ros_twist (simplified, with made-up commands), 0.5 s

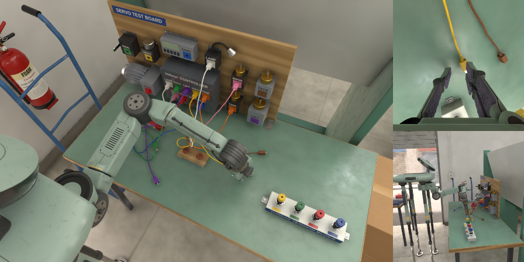R 615 -387 42, 25 -14 -96, 92 -27 28, 32. Base. Camera 160 -480 1008, 48 30 -83, 45 -89 -6

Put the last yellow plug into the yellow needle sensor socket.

twist: {linear: {x: 0.016, y: 0.003, z: 0.006}, angular: {x: 0.10, y: 0.47, z: -0.01}}
gripper: {position: 0.032}
cmd_vel: {linear: {x: 0.000, y: 0.000}, angular: {z: 0.000}}
